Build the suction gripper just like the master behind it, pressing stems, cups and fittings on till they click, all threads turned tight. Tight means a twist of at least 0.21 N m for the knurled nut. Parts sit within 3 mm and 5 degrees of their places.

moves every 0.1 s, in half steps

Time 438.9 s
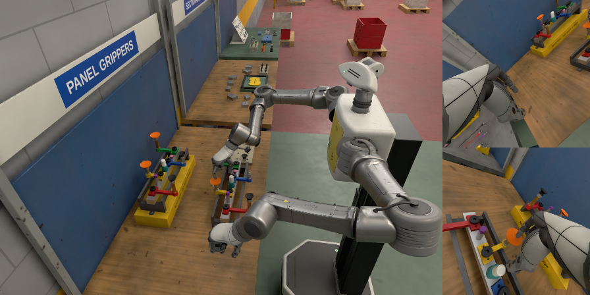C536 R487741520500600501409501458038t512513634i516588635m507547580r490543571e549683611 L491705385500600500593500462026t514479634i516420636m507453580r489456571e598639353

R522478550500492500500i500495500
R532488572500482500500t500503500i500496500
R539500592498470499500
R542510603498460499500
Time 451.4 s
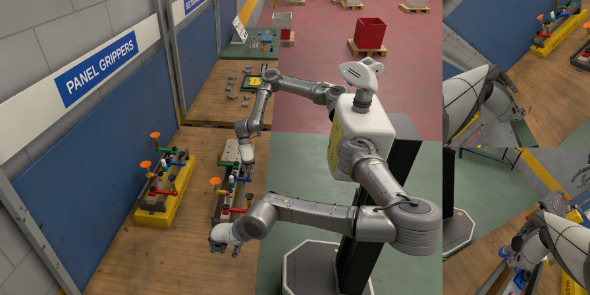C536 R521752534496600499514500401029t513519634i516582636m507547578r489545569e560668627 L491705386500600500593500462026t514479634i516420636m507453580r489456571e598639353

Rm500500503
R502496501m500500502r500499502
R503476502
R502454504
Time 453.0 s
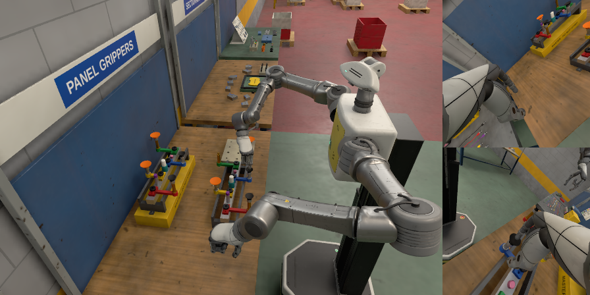C536 R520744541500600497514497401029t513519634i516582635m507547580r489543571e565665631 L492705386500600500593500462026t514479634i516420636m507453580r489456571e598639353

R500504507
R501494505i500499501
R503492502
hold
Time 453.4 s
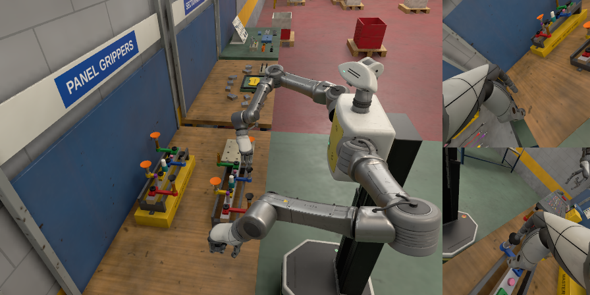C536 R520744542500600500514499401029t513519634i516582636m507547580r489543571e565664631 L491705386500600500593500462026t514479634i516420636m507453580r489456571e598639353

hold
R503498502
R502498504t500499500i500501500
R502488513t499496500i500504500
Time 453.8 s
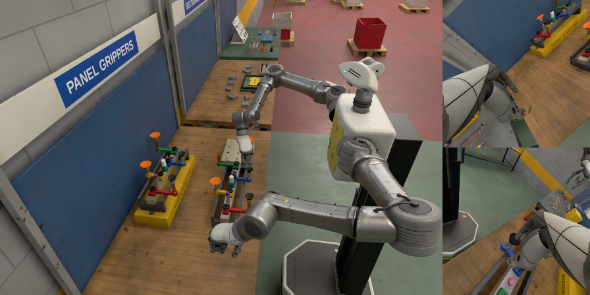C536 R520743542500600500514500401029t513519634i516582636m507547580r489543571e565663631 L491705386500600500593500462026t514479634i516420636m507453580r489456571e598639353

R506478526t499493500i500508500
R510482554500504500500t499492500i500509500
R513496581500508500500e550492538
R514510607500514500500e565490544
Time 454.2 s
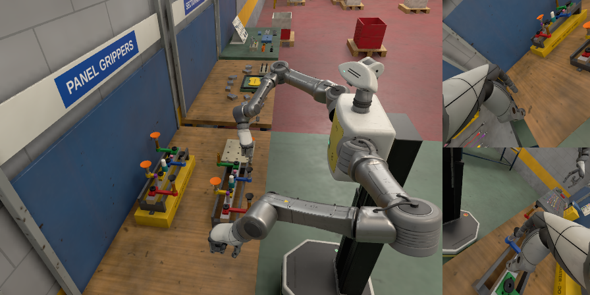C536 R522741555499600500510500400042t512511634i516592636m507547580r489543571e572661637 L491705386500600500593500462026t514479634i516420636m507453580r489456571e598639353

R516520620500520500500e574496547 Le492496502
R517528623500524500500e578502545
R515530622500526500500e573500538
R516534620500528500500
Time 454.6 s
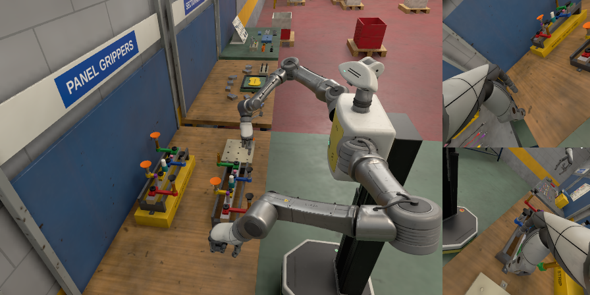C536 R524747581500600500492500400042t512511634i516592636m507547580r489543571e589660647 L491705386500600500593500462026t514479634i516420636m507453580r489456571e598638353

R515532617500528500500
R515536617503528499500
R514536619503528499500e551500516
R516538620500528500500e541504512
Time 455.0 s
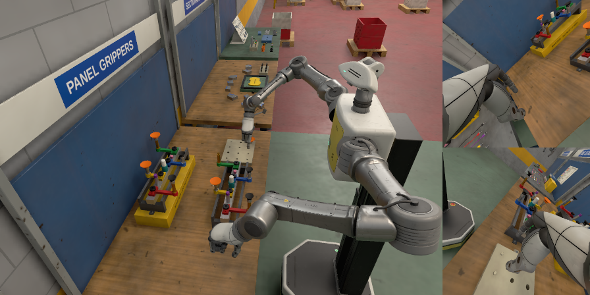C536 R527754605500600500472500404042t512511634i516592636m507547580r489543571e602661652 L491705386500600500593500462026t514479634i516420636m507453580r489456571e598639353

R514538619500528500500e538508510
R515538617502524501500e530514508
R515540615502520501500e520516505
R513534602502514501500
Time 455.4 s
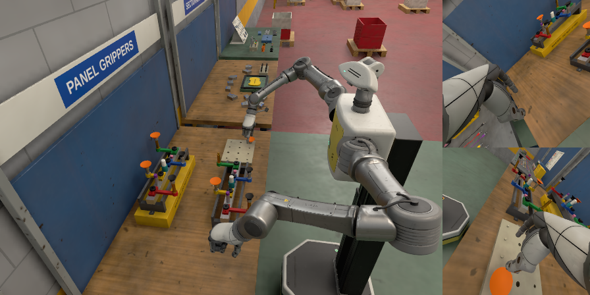C536 R530763630499600499456499410042t512511634i516592636m507547580r489543571e609663654 L491705386500600500593500462026t514479634i516420636m507453580r489456571e598639353

R512528588503510499500
R510524566
R506518550
R506510526
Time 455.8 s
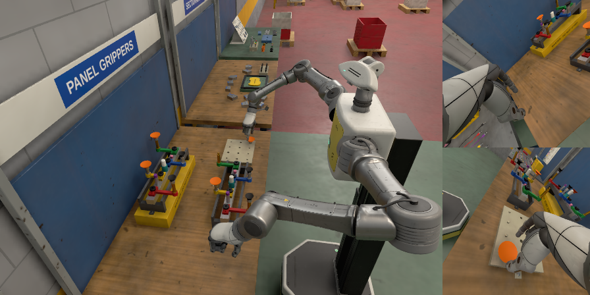C536 R531768643500600500454500411042t512511634i516592636m507547580r489543571e610667654 L491705386500600500593500462026t514479634i516420636m507453580r489456571e598638353

R504502509
R503498499500500500500
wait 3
R502498501
R503508499
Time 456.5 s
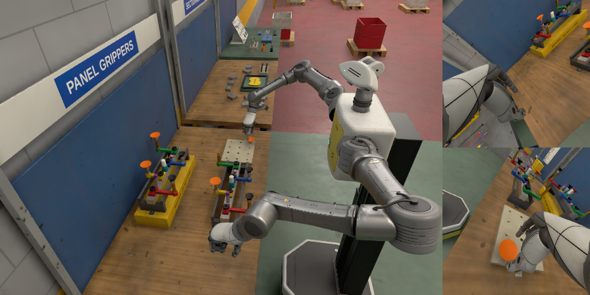C536 R531768643500600500454500411042t512511634i516592636m507547580r489543571e610668654 L491705386500600500593500462026t514479634i516420636m507453580r489456571e598638353

R504528498
R504544498
R503546499
R503536499e484522495
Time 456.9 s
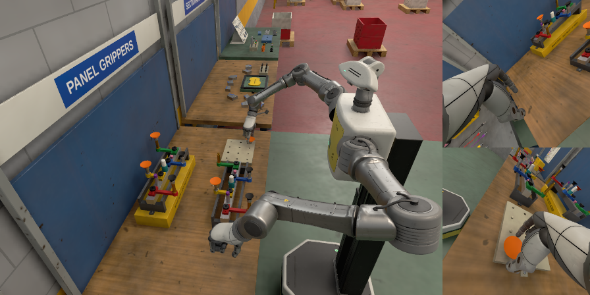C536 R532775643500600500454500411042t512511634i516592636m507547580r489543571e608673653 L491705386500600500593500462026t514479634i516420636m507453580r489456571e598638353

hold
R503502499
hold
Rt501505500i500498500
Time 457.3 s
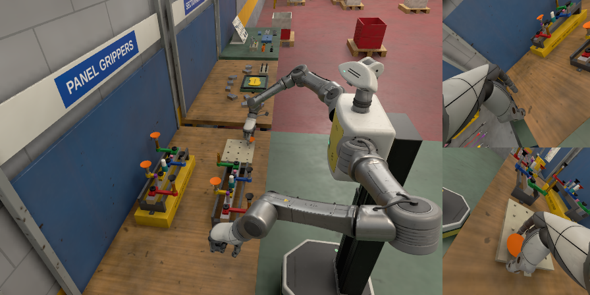C536 R532778643500600500454500411042t512511634i516592636m507547580r489543571e607674653 L491705386500600500593500462026t514479634i516420636m507453580r489456571e598639353

Rt501506500i500497500
Ri500497500
Ri500496500
Ri500496500
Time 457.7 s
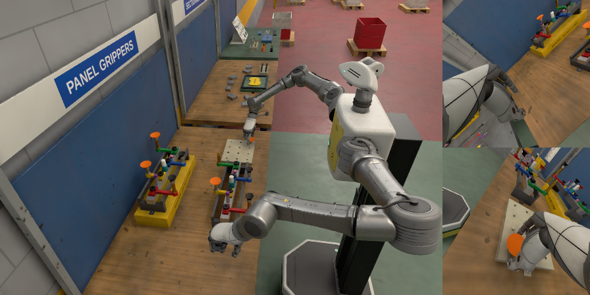C536 R532778643500600500454500411035t513516634i516589636m507547580r489543571e607674653 L491705386500600500593500462026t514479634i516420636m507453580r489456571e598639353

Rt500501500i500496500
Rt500501500i500495500
Rt500502500i500495500
Rt501503500i500494500
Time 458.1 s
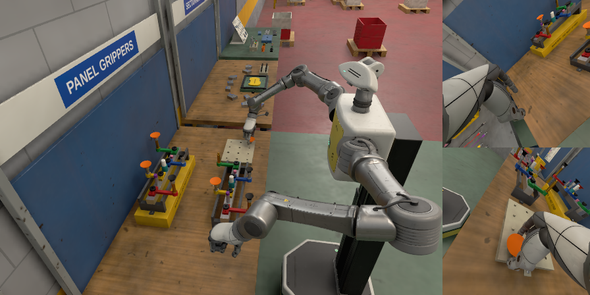C536 R532778643500600500454500411031t513517634i516583636m507547580r489543571e607674653 L491705386500600500593500462026t514479634i516420636m507453580r489456571e598639353

Ri500494500
Rt501503500i500494500
Rt501504500i500493500
Rt501504500i500493499
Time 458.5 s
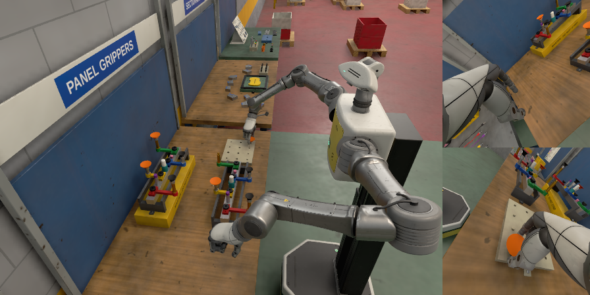C536 R532778643500600500454500411024t514520634i516576636m507547580r489543571e607674653 L491705386500600500593500462026t514479634i516420636m507453580r489456571e598639353

Rt500502500i500497499
Rt500506499i500494498m500500498r500500498
Rt501511498i501491498m500500496r500500497
Rt500512498i501490498r500500497
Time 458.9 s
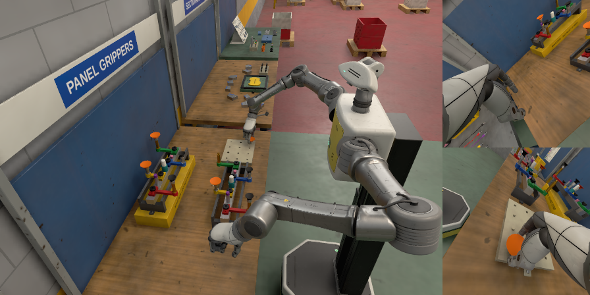C536 R532778643500600500454500411021t514522634i516573635m507547578r489544570e607674653 L491705386500600500593500462026t514479634i516420636m507453580r489456571e598639353

Rt500511498i501490498m500500496r500500497
Rt500510498m500500497r500500497
Rt500510498m500500497r500500497
Rt500509498m500500497r500501497
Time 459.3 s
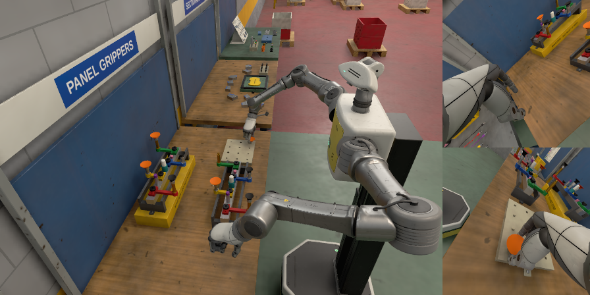C536 R532778643500600500454500411017t514525633i516571634m507547574r489544566e607674653 L491705386500600500593500462026t514479634i516420636m507453580r489456571e598639353

Rt499508499m500500497r500501497
Rt499508499m500500497r500501497
R499498497t499508499m500500497r500501497
Rt499508499m500501497
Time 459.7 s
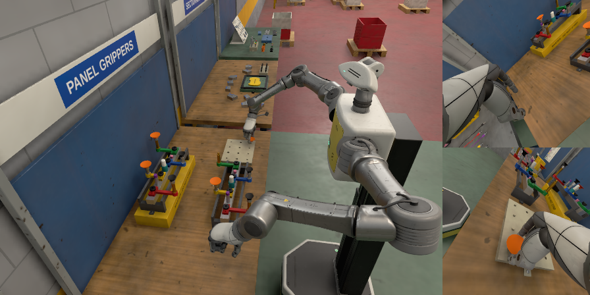C536 R532778643500600500454500411016t515526633i516570634m507547570r489545562e607674653 L491705386500600500593500462026t514479634i516420636m507453580r489456571e598639353

Rt499509498i501491498r500501498
R503498499499500502500t499510498r500501499
Rt499510498m500501499r500501499
R503494499t499509499
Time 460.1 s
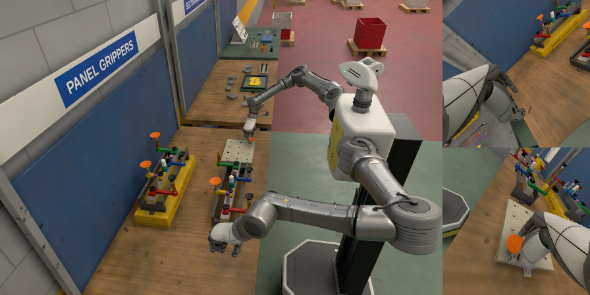C536 R532778643499600500454500411015t515527633i516569634m507548568r489546560e607674653 L491705386500600500593500462026t514479634i516420636m507453580r489456571e598639353

R501476498t499509499
R501454498t499508499
R494440490t499509498
R489434480t498508498
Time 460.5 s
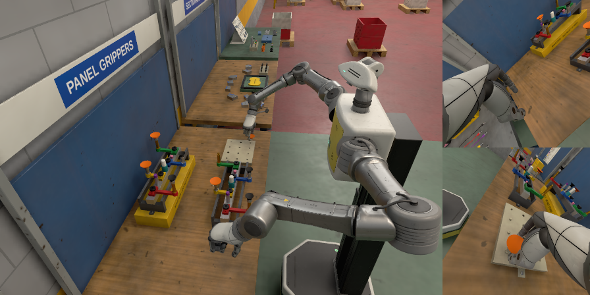C536 R531770642499600500453500411015t515527633i516569634m507549568r489546560e609669654 L491705386500600500593500462026t514479634i516420636m507453580r489456571e598639353

R470432455t498508498e488464497
R456432433t498508498
R442436413t498508498
R437440406t498508498
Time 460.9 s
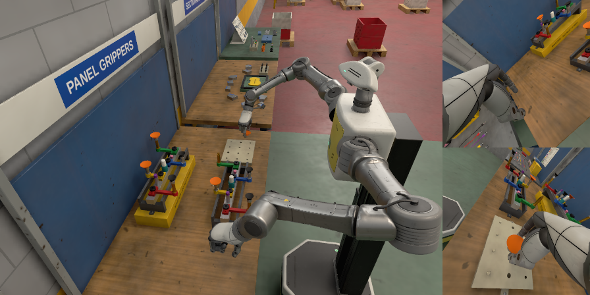C536 R522757630500600500454500411015t515528633i516569634m507549568r489546560e606662653 L491705386500600500593500462026t514479634i516420636m507453580r489456571e598638353

R434442402t498507499e449484484
R434446402500502500500t498507499e442482480
R435450400t498507499e433482475
R433454399t498508498
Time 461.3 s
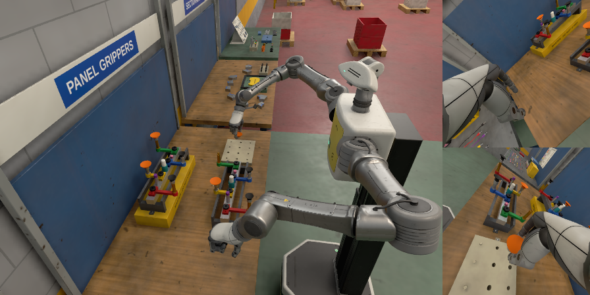C536 R508745609500600500453500412015t515527633i516569634m507549568r489546560e595658649 L491705386500600500593500462026t514479634i516420636m507453580r489456571e598638353

R432458398t497508498
R432460398499502502500t497508498
R432464401t497508499e419494456
R434470402t497508499e421490450
